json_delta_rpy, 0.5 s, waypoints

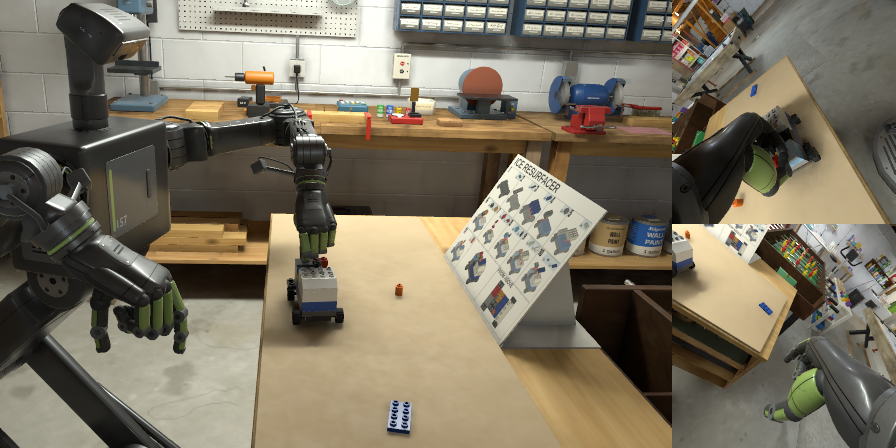R 357 -417 186, 1 0 -100, 96 26 1, 49, tips 15 3 125, 15 90 125, 6 43 74, -10 40 66, -22 39 59. L 408 89 93, 0 0 -100, -41 91 0, 0, tips 17 -41 106, 19 -51 107, 7 -44 70, -10 -40 63, -21 -39 56. Base. Camera 710 -975 563, -21 92 -33, 97 24 5

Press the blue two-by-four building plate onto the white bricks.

{"right": {"position": {"x": 49.0, "y": 29.7, "z": 1.0}, "rotation": {"roll": 0.1, "pitch": 0.1, "yaw": -1.9}, "grip": 0.27, "thumb": {"thumb_x": 1.2, "thumb_y": 15.9, "thumb_z": -17.8}, "index": {"index_x": 1.6, "index_y": -19.8, "index_z": -17.7}, "middle": {"middle_x": 0.0, "middle_y": 0.0, "middle_z": 0.1}, "ring": {"ring_x": 0.0, "ring_y": -0.1, "ring_z": -0.2}, "little": {"little_x": 0.2, "little_y": 0.1, "little_z": -0.2}}, "left": {"position": {"x": -3.3, "y": 19.0, "z": 35.0}, "rotation": {"roll": 0.1, "pitch": 0.0, "yaw": 3.2}, "thumb": {"thumb_x": 1.0, "thumb_y": -1.0, "thumb_z": -1.0}, "index": {"index_x": 0.6, "index_y": 1.0, "index_z": -1.0}, "middle": {"middle_x": 0.1, "middle_y": -0.1, "middle_z": -5.0}, "ring": {"ring_x": 0.1, "ring_y": -1.0, "ring_z": -4.6}, "little": {"little_x": 0.0, "little_y": -0.3, "little_z": -2.6}}}
